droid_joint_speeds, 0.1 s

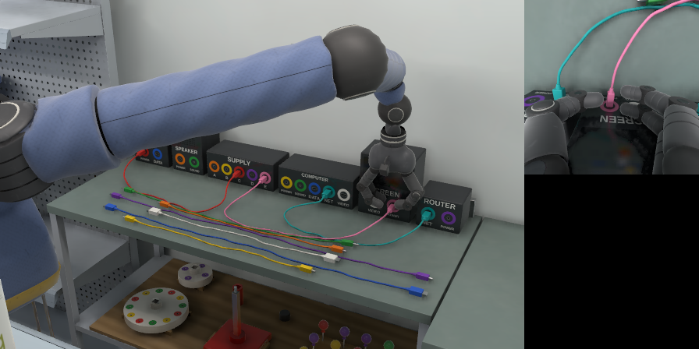R joints 109 44 -127 79 -65 16 22, 906 -465 51, 8 2 -100, -23 97 0, 25, tips 0 -24 159, 15 22 160, -15 25 160. Torso joints 674. Base. Camera -396 -1181 824, 68 60 -42, 65 -76 -2

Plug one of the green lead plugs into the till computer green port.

[0.15, 0.22, 0.12, 0.38, -0.18, -0.15, 0.54, 0.85, 0.000, 0.000, 0.000, 0.000, 0.000, 0.000, 0.000, -0.010, -0.007, -0.001, 0.000, 0.000, 0.00]
